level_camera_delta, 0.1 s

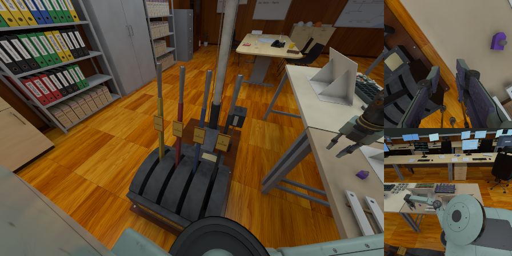R 600 426 327, 12 99 8, 53 0 -85, 28. Base. Camera 515, 0 68 73, 100 0 0

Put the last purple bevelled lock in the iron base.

R554505463502507496500
